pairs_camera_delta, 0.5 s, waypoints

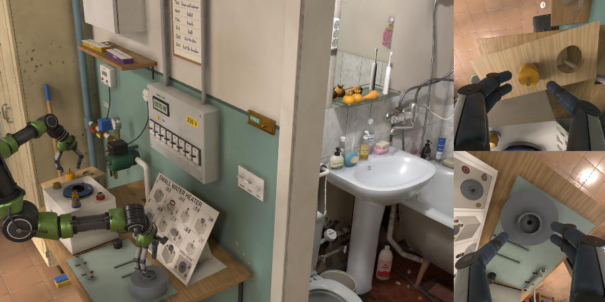R -280 397 1795, -1 92 40, -35 37 -86, 68, tips 0 -43 146, 12 42 147, -12 42 147. L -719 74 2303, -1 92 40, 91 -15 38, 56, tips 0 37 145, 12 -36 147, -12 -36 146. Base. Camera 1207, 1 -92 -40

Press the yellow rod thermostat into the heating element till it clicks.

R: position x=+0 y=+0 z=+0 grip=+1 thumb thumb_x=+0 thumb_y=+0 thumb_z=+0 index index_x=+0 index_y=+0 index_z=+0 middle middle_x=+0 middle_y=+0 middle_z=+0 | L: position x=+0 y=+28 z=+12 rotation rx=+0.0 ry=+0.0 rz=-0.1 grip=+1 thumb thumb_x=+0 thumb_y=+0 thumb_z=+0 index index_x=+0 index_y=+0 index_z=-1 middle middle_x=+0 middle_y=+0 middle_z=+0 | base forward=+0 left=+0 turn_left=+0.0
